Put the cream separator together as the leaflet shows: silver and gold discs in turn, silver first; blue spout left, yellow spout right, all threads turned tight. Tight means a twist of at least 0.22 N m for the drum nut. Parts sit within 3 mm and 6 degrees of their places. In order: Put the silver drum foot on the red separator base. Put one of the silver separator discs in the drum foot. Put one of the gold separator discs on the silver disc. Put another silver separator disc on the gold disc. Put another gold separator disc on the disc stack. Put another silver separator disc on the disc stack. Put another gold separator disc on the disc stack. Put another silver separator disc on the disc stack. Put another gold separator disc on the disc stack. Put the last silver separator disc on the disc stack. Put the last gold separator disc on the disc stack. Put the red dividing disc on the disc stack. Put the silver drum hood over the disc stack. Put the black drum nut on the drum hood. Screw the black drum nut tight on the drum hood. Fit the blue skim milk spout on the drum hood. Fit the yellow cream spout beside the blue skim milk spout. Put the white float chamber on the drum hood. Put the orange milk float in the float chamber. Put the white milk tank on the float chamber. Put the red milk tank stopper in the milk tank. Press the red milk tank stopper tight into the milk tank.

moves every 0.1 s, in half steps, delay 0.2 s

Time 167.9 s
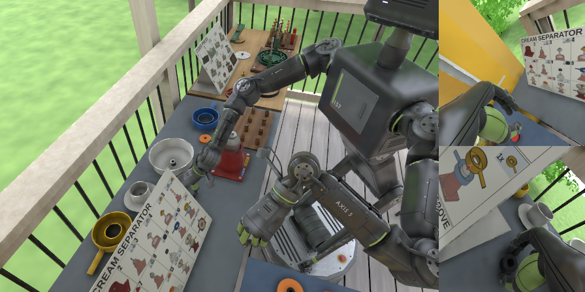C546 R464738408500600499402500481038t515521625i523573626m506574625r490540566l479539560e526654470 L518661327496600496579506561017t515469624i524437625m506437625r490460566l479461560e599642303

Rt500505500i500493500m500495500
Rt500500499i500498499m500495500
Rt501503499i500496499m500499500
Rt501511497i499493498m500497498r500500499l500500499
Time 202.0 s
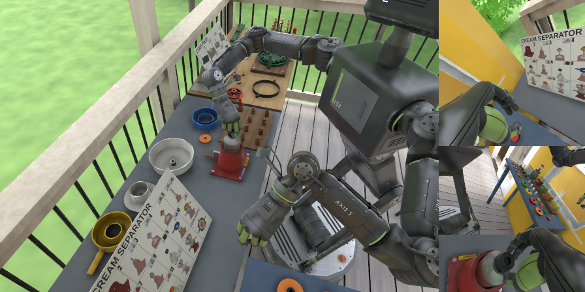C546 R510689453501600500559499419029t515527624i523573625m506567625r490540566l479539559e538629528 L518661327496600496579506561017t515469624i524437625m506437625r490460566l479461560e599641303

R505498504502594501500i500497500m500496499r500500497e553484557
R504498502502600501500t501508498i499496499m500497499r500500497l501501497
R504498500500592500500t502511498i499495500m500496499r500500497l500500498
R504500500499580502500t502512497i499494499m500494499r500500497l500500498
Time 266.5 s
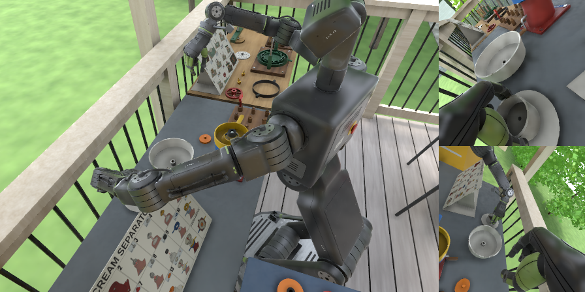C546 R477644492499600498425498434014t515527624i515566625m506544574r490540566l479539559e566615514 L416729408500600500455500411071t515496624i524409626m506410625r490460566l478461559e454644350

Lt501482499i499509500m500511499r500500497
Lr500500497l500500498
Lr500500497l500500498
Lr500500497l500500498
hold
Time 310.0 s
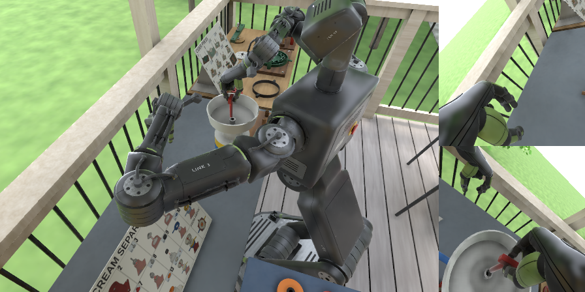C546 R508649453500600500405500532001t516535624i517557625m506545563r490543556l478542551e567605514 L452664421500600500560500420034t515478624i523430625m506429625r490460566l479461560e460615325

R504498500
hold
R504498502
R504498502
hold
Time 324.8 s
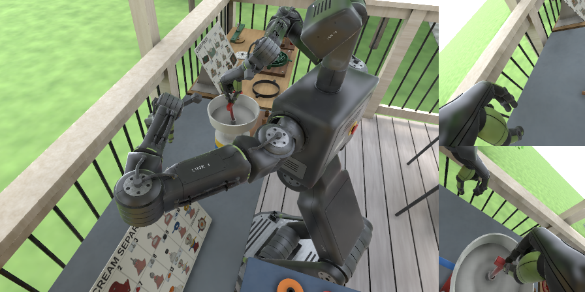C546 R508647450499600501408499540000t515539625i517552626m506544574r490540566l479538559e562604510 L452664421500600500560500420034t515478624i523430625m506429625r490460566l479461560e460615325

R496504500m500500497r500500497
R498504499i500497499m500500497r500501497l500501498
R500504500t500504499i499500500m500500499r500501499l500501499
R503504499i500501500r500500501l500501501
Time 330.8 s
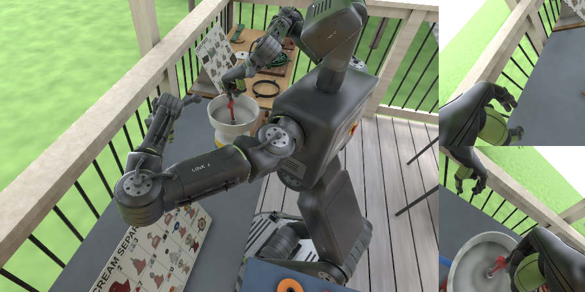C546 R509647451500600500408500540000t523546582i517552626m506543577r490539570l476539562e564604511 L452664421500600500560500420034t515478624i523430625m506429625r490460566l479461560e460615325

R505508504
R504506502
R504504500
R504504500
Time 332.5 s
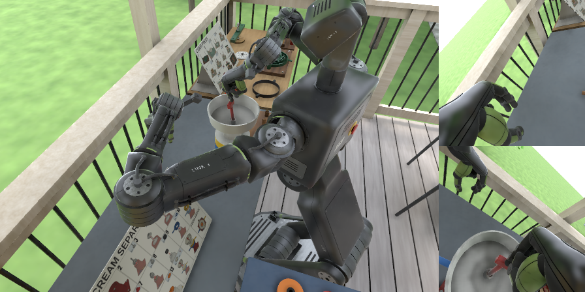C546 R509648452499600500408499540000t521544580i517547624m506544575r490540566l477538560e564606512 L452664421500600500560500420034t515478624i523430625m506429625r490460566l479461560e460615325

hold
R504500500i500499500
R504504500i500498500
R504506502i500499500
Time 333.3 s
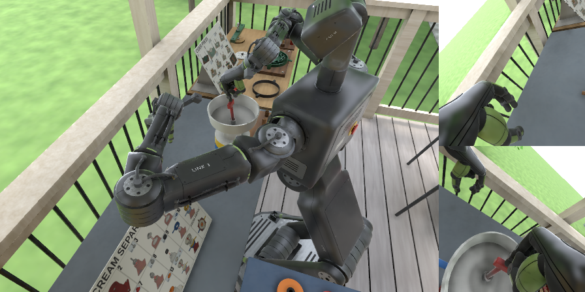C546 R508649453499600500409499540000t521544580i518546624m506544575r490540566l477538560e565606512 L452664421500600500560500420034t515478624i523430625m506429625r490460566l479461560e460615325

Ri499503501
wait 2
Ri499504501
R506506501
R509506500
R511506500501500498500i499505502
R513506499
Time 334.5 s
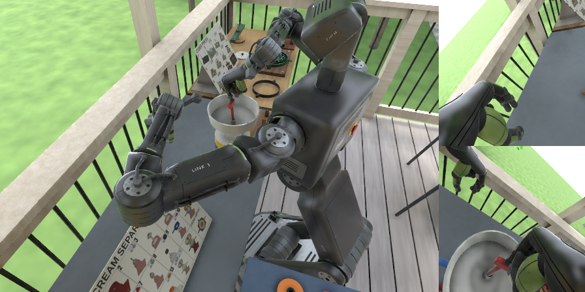C546 R509649453499600500409499540000t521544580i517548625m506544575r490540566l477538560e565606512 L452664421500600500560500420034t515478624i523430625m506429625r490460566l479461560e460615325

R509506500i499505501
hold
R504506500
Ri499506502
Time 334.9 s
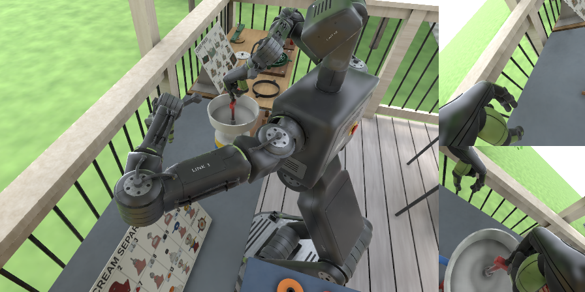C546 R511649453499600500409499541000t521544580i517547624m506544575r490540566l477538560e566606513 L452664421500600500560500420034t515478624i523430625m506429625r490460566l479461560e460615325

hold
hold
Ri499504501
hold
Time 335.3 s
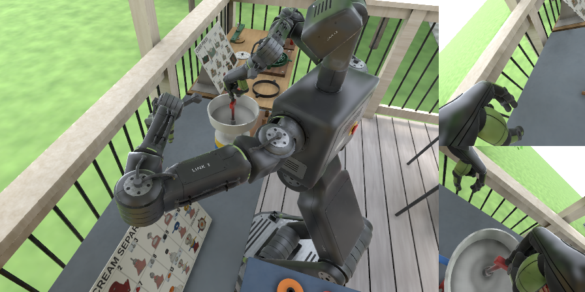C546 R511648453499600500409499540000t521544580i517549625m506544575r490540566l477538560e565606513 L452664421500600500560500420034t515478624i523430625m506429625r490460566l479461560e460615325

R506510501
R507514499
R507516499i499503501
R507518499i499503501
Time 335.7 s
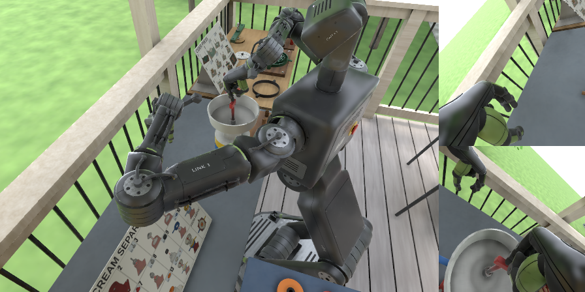C546 R511648453498600500409498541000t521544580i517549625m506544575r490540566l477538560e566606513 L451664421500600500560500420034t515478624i523430625m506429625r490460566l479461560e460615325

R506518501i499503501
R506518501
Ri499506502
R506518501
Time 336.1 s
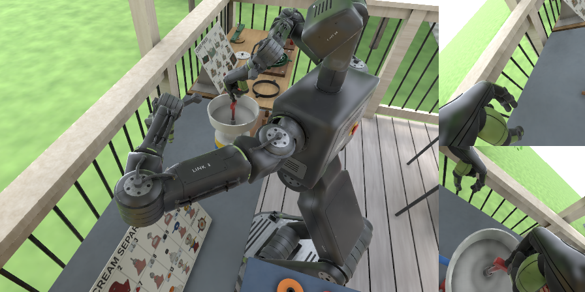C546 R511649452498600500409498540000t521544580i518545623m506544575r490540566l477538560e565606513 L452664420500600500560500420034t515478624i523430625m506429625r490460566l479461560e460615325

hold
R506518501i498510503
hold
R505516502i498512504
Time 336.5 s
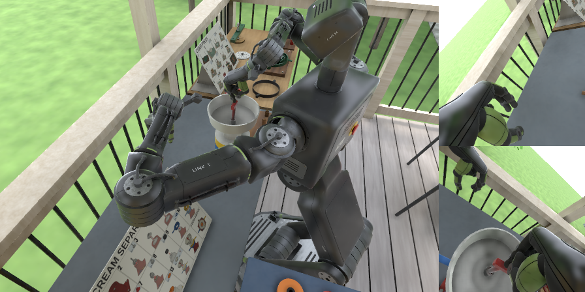C546 R511649452498600500409499540000t521544580i518543623m506544575r490540566l477538560e565607513 L452664421500600500560500420034t515478624i523430625m506429625r490460566l479461560e460615325

hold
Ri498510503
Ri498509502
hold
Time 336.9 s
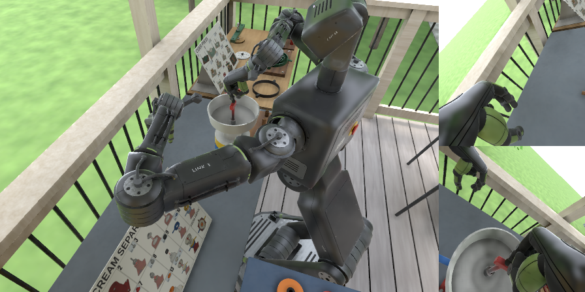C546 R511650452498600500409498540000t521544580i517548625m506544575r490540566l477538560e565607513 L452664421500600500560500420034t515478624i523430625m506429625r490460566l479461560e460615325

hold
Ri499506502
R507518499
R509524500i499505501
R509526500i500502500
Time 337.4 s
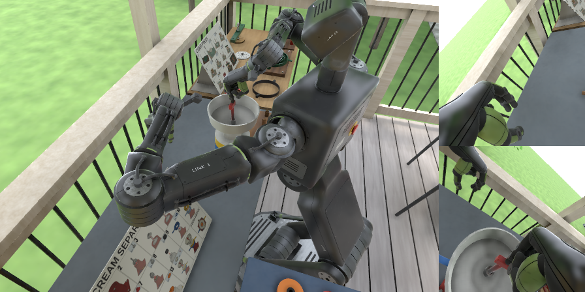C546 R511650453498600500409498541000t521544580i517550625m506544575r490540566l477538560e565607513 L452664421500600500560500420034t515478624i523430625m506429625r490460566l479461560e460615325

R508524501i500499500
R509526500i499502501
R509528500i498509503
R509528500i499507502
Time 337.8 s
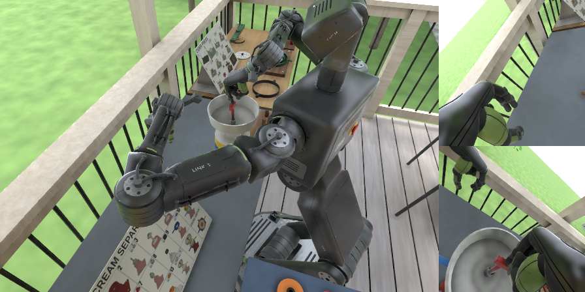C546 R510651452497600500409497541000t521544580i517549624m506544575r490540566l477538560e565608513 L452664420500600500560500420034t515478624i523430625m506429625r490460566l479461560e460615325

R509530500i499508502
Ri498509503
Ri498511503
R506530501
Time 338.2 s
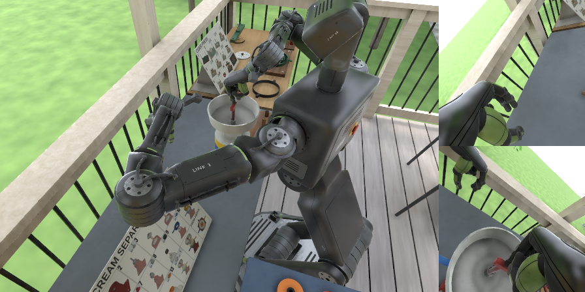C546 R511651452497600500409497541000t521544580i518544623m506544575r490540566l477538560e565608513 L452664420500600500560500420034t515478624i523430625m506429625r490460566l479461560e460615325

Ri498509503
Ri498512504
Ri498513504
R509532500i498512504
Ri498513504
R511532500i497514504
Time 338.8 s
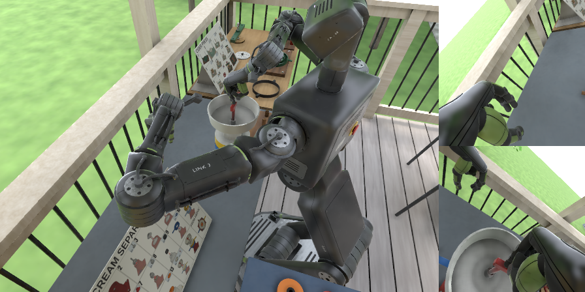C546 R510651452497600500409497541000t521544580i518544623m506544575r490540566l477538560e565608513 L452664420500600500560500420034t515478624i523430625m506429625r490460566l479461560e460615325

Ri497516505
hold
hold
R508530501i497514504
R508522501i497515504
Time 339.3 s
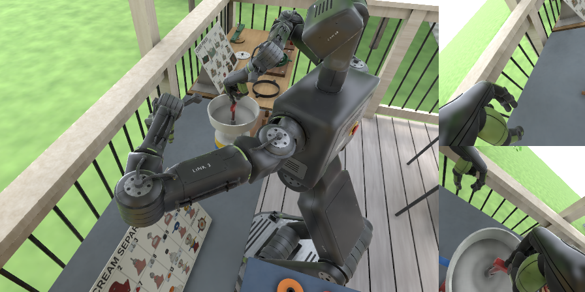C546 R510651452497600500409497541000t521544580i518544623m506544575r490540566l477538560e565608513 L452664420500600500560500420034t515478624i523430625m506429625r490460566l479461560e460615325

R510514502
R508508501i497515504
R506506501i497514504
R504506500i498512503
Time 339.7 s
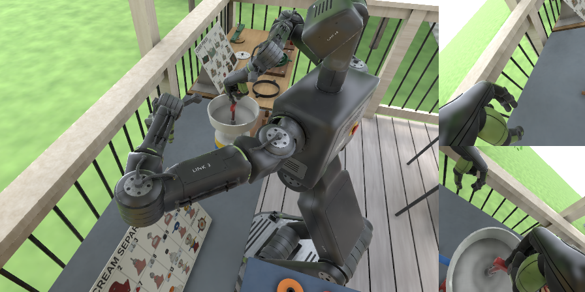C546 R511651452498600500409498540000t521544580i517547624m506544575r490540566l477538560e565608513 L452664420500600500560500420034t515478624i523430625m506429625r490460566l479461560e460615325

R504504500i498510502
Ri498509501
R504502502i499507501
Ri499506501
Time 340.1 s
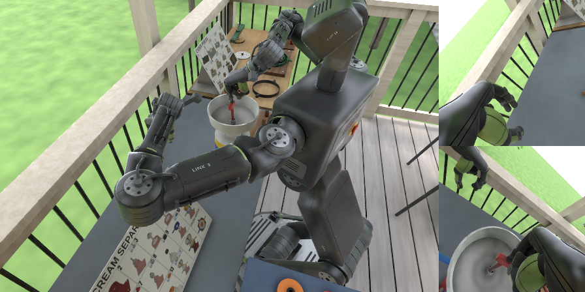C546 R511651452499600500409499540000t521544580i516556627m506544575r490540566l477538560e565607513 L452664421500600500560500420034t515478624i523430625m506429625r490460566l479461560e460615325

Ri499504501
Ri499503500
Ri500501500
Ri500499500
Ri500497499
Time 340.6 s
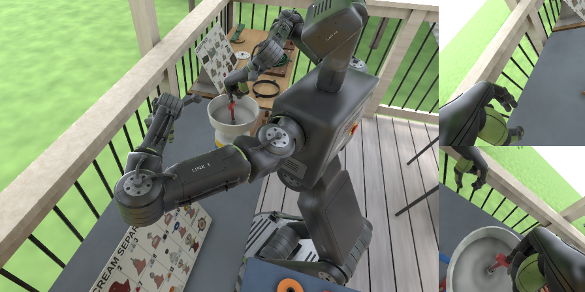C546 R511650452499600500409499540000t521544580i516557627m506544575r490540566l477538560e565607513 L452664421500600500560500420034t515478624i523430625m506429625r490460566l479461560e460615325

R504502500i500496499
R505502498i500496499
R508502497i501496499
R510502498i501495499
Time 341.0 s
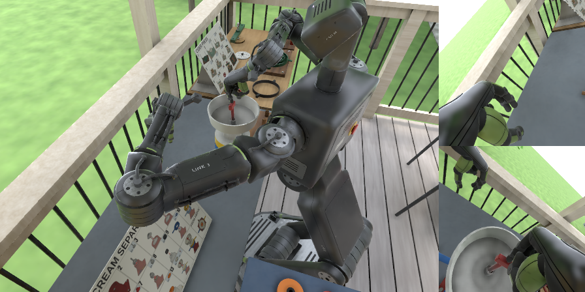C546 R511650453499600500409499540000t521544580i516556626m506544575r490540566l477538560e565607513 L451664421500600500560500420034t515478624i523430625m506429625r490460566l479461560e460615325

R511502496
Ri500496498
R508502497i501494498
Ri501495498
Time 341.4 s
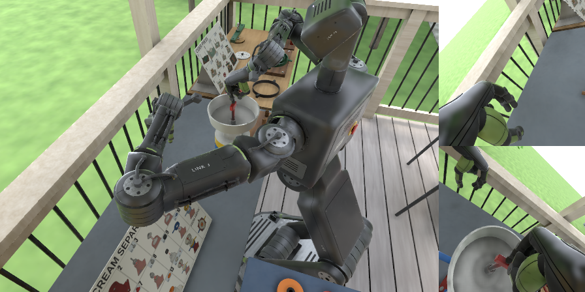C546 R512650452499600500409499540000t521544580i517552626m506544575r490540566l477538560e565607513 L452664421500600500560500420034t515478624i523430625m506429625r490460566l479461560e460615325

R504502500i501495498
Ri501494498
Ri500496499
Ri500500501
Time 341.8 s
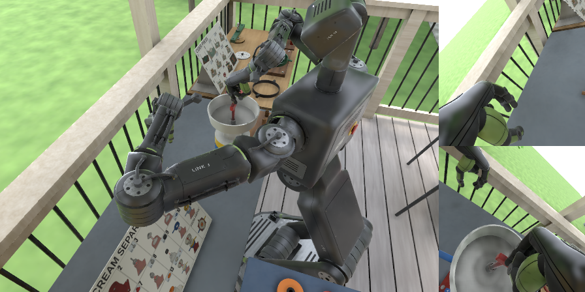C546 R513651452500600500409500540000t521544580i518546623m506544575r490540566l477538560e565607513 L452664421500600500560500420034t515478624i523430625m506429625r490460566l479461560e460615325

Ri499505502
Ri500503501
R502488501
R497480503i499503501
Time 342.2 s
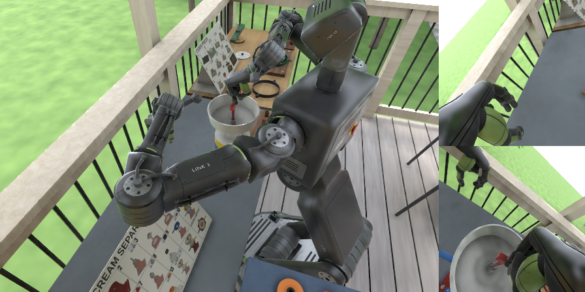C546 R513651452500600500409500540000t521544580i518545624m506544575r490540566l477538560e565607513 L452664421500600500560500420034t515478624i523430625m506429625r490460566l479461560e460615325

R481482509
R463490514i500501500
R449506517
R446522518
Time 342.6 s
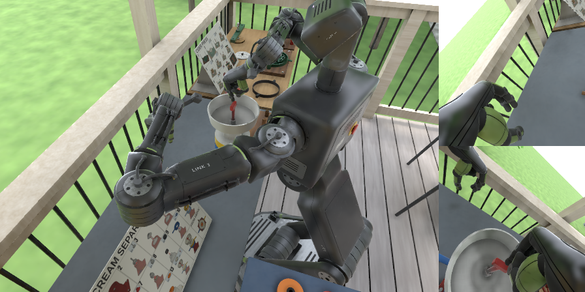C546 R509648453500600500409500541000t521544580i517549625m506544575r490540566l477538560e565606512 L452664421500600500560500420034t515478624i523430625m506429625r490460566l479461560e460615325

R453536516
R464546512
R476544509
R489532506
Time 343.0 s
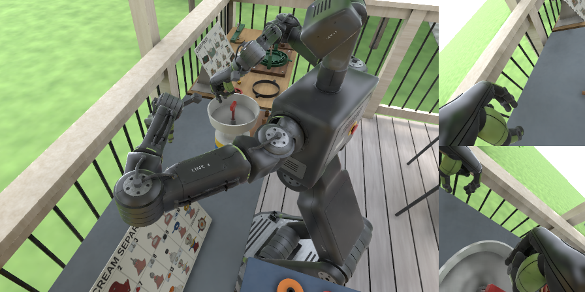C546 R498654457500600501409500540000t521544580i518548624m506544575r490540566l477538560e562610512 L451664421500600500560500420034t515478624i523430625m506429625r490460566l479461560e460615325

R494518504
R497508503
hold
hold
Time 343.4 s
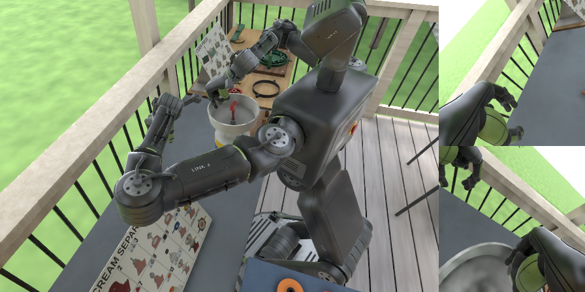C546 R495661458500600501408500540000t521544580i518548624m506544575r490540566l477538560e561615512 L452664421500600500560500420034t515478624i523430625m506429625r490460566l479461560e460615325

R503498499
hold
R502498501
R499498502
R495498502
R494498504
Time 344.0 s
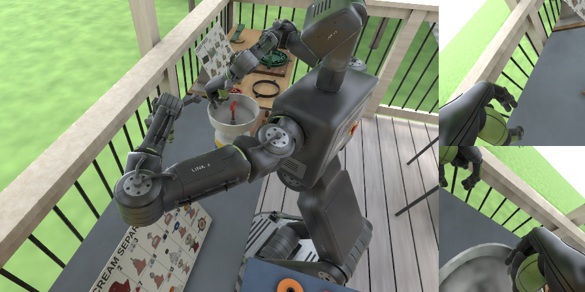C546 R494661458500600501408499540000t521544580i518548624m506544575r490540566l477538560e561616511 L452664421500600500560500420034t515478624i523430625m506429625r490460566l479461560e460615325

R496498505
R497498503
hold
R500498500
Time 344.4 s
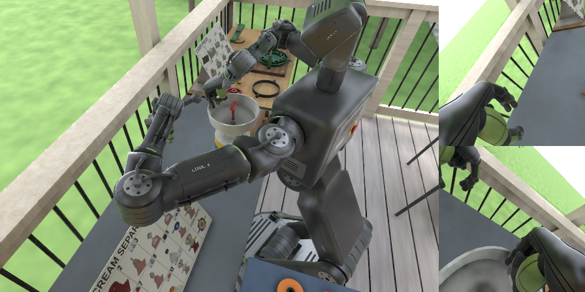C546 R492661459500600501408500540000t521544580i518548624m506544575r490540566l477538560e561616511 L451664421500600500560500420034t515478624i523430625m506429625r490460566l479461560e460615325

hold
Ri499504501
Ri499504501
R504498502
Ri499503501
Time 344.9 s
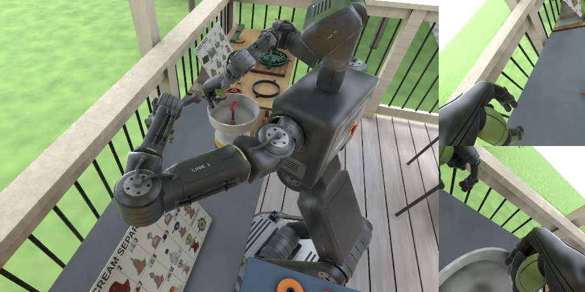C546 R492661459500600501408499540000t521544580i517549624m506544575r490540566l477538560e560616511 L452664421500600500560500420034t515478624i523430625m506429625r490460566l479461560e460615325

Ri500497500
Ri500496499
Ri500496499
R501498498i500499500
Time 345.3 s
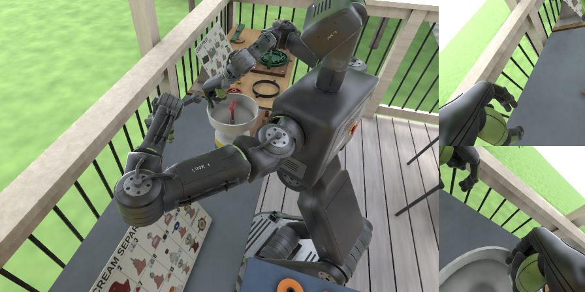C546 R492661459500600501408499540000t521544580i517550625m506544575r490540566l477538560e560616511 L452664421500600500560500420034t515478624i523430625m506429625r490460566l479461560e460615325

R502498496
R501498494
R501498494e494494495
R501498494e494494495
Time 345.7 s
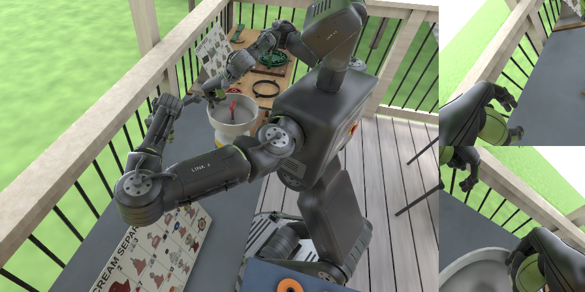C546 R492661458500600501409499540000t521544580i517548625m506544575r490540566l477538560e560616511 L452664421500600500560500420034t515478624i523430625m506429625r490460566l479461560e460615325

Re495496496
R502498496
hold
hold
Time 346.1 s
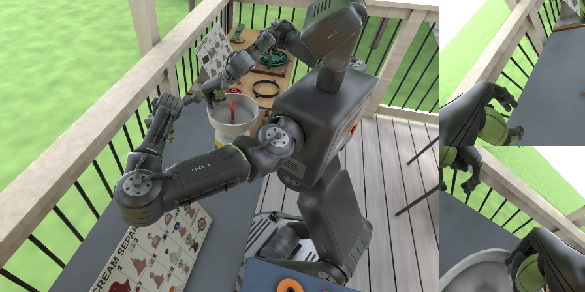C546 R491661457500600501409499540000t521544580i517548625m506544575r490540566l477538560e559615510 L452664421500600500560500420034t515478624i523430625m506429625r490460566l479461560e460615325

R504498502
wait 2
R509484500
R518470499
R528454497
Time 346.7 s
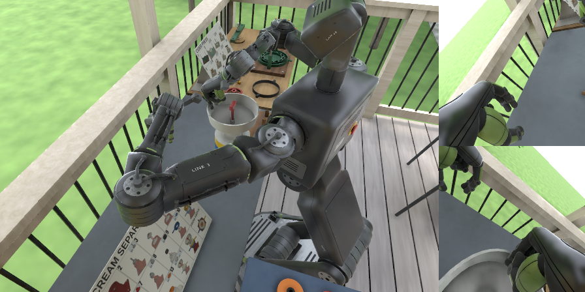C546 R491661457500600501408500540000t521544580i517548625m506544575r490540566l477538560e559615510 L452664421500600500560500420034t515478624i523430625m506429625r490460566l479461560e460615325

R536444494
R551448488500502500500
R565462483500504500500
R564476485500504500500
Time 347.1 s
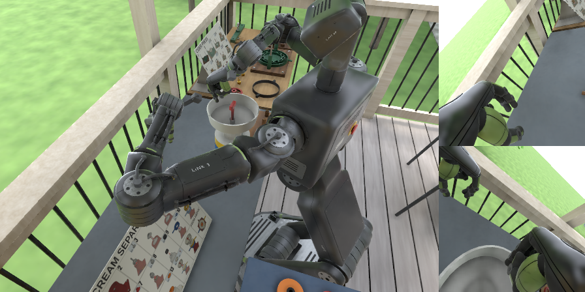C546 R497651456499600501409499541000t521544580i517548625m506544575r490540566l477538560e561610511 L452664421500600500560500420034t515478624i523430625m506429625r490460566l479461560e460615325

R553488489
R536496492
R520500494
R511498496
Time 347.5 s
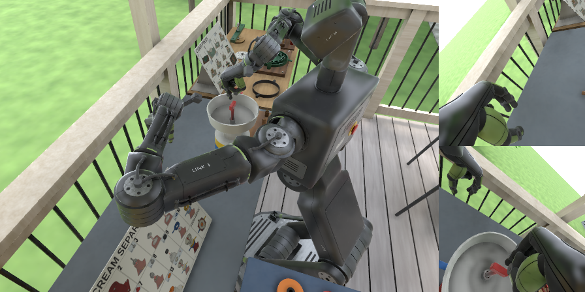C546 R509647453499600500410499543000t521544580i517548625m506544575r490540566l477538560e564606512 L452664421500600500560500420034t515478624i523430625m506429625r490460566l479461560e460615325

R505498498e501492498
hold
hold
hold
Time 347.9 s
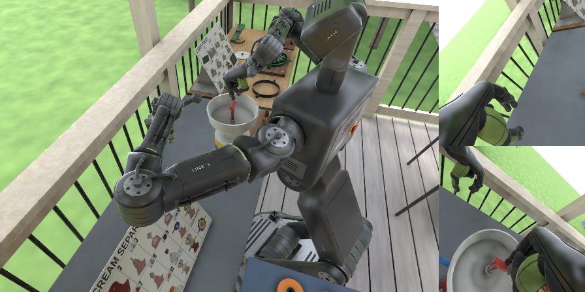C546 R511647452499600500410499543000t521544580i517548625m506544575r490540566l477538560e564605512 L451664421500600500560500420034t515478624i523430625m506429625r490460566l479461560e460615325

Rt500500508i499509502
Rt498492529i498527504
Rt496467543i497546502l501501499
Rt495449535i499550498
Rt496453516i500536495
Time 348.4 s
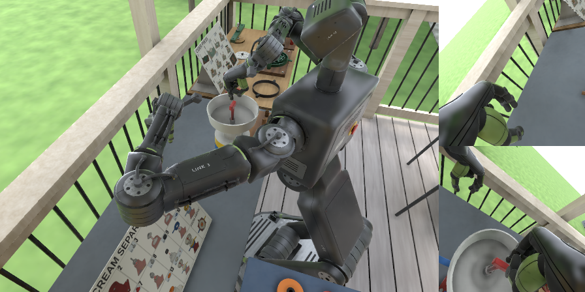C546 R511647452499600500410499543000t520542598i516561628m506544575r490540566l477538560e564605512 L452664421500600500560500420034t515478624i523430625m506429625r490460566l479461560e460615325

Rt498471500l501500500
Rt499488497
hold
hold
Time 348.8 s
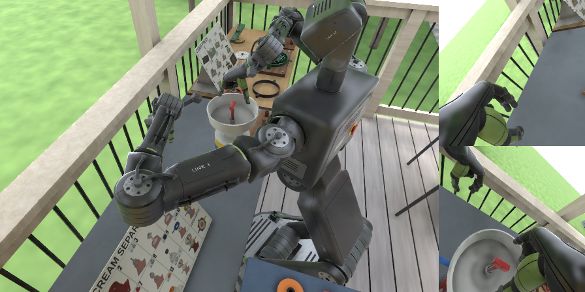C546 R511647452499600500410499543067t516491624i515602625m506544575r490540566l478539559e564605512 L452664421500600500560500420034t515478624i523430625m506429625r490460566l479461560e460615325

Ri500503499
hold
hold
hold
hold
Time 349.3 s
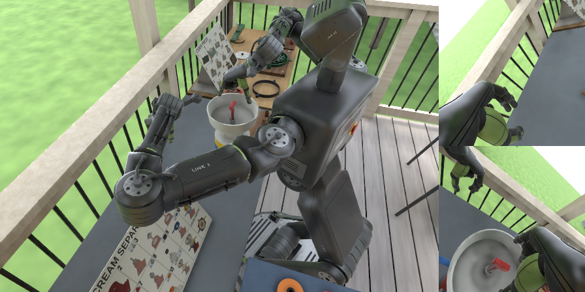C546 R511647452499600500410499543072t515488623i515604624m506544575r490540566l479539560e564605512 L452664421500600500560500420034t515478624i523430625m506429625r490460566l479461560e460615325

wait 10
R503506499500496500500t500518502i500488502
R503516499498492499500i500488502
R503522499t500516501i500488501
R502524501500498500500t500511500
R503522499t500512500
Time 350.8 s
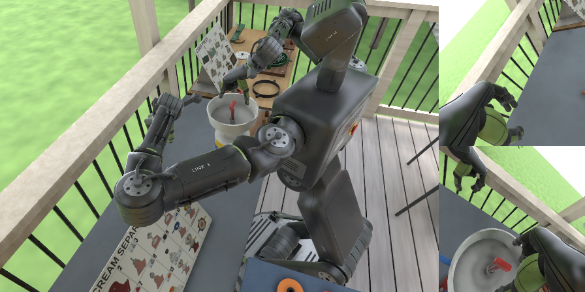C546 R511649452500600500408500540054t515500625i515594627m506544575r490540566l479539560e565606512 L452664421500600500560500420034t515478624i523430625m506429625r490460566l479461560e460615325

R503518499t500514500i500495499
R503512499t500511500i500491499
R504508502t500509500i500490500
Rt500507500i500489500
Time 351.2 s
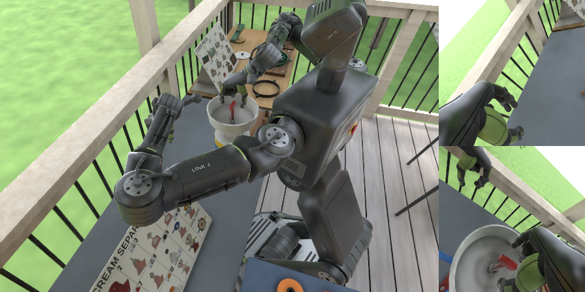C546 R510654452500600500408500539037t515515625i515589626m506544575r490540566l479539560e564610513 L452664421500600500560500420034t515478624i523430625m506429625r490460566l479461560e460615325

Rt500501500i500488500
R503498499t500502500i500495500
Rt500503500i500494500
Rt500504500i500494500
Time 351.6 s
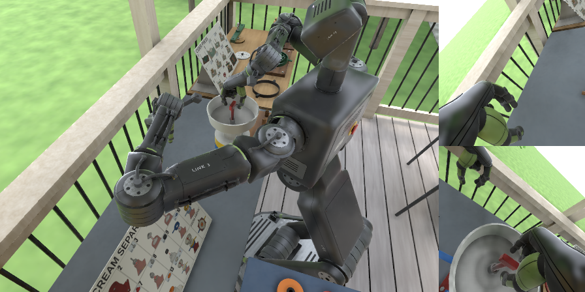C546 R511655452500600500408500539021t515524625i515575626m506543575r490540566l479539560e564610513 L452664421500600500560500420034t515478624i523430625m506429625r490460566l479461560e460615325

Rt500505500
Rt500505500i500494500
Rt500505500i500494500
Rt500505500i500494500
